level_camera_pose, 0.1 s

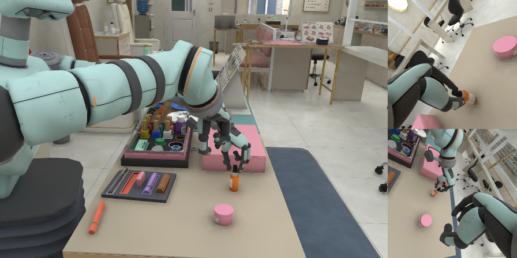R 43 274 604, 0 100 0, 61 0 79, 11, tips 14 23 90, 15 56 92, 5 37 62. L 113 401 787, 0 100 0, -88 0 47, 8, tips 13 -23 105, 13 -51 106, 5 -36 62. Base. Camera 466, 1 35 94, 100 -2 0
R511569401500600500561500579011t500500500i500500500m500500500 L528600447500600500412500547008t500500500i500500500m500500500 B500500500

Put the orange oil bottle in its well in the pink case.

R511569401500600500561500579010t500499500 L528600447500600500412500547000t500495500i501507499
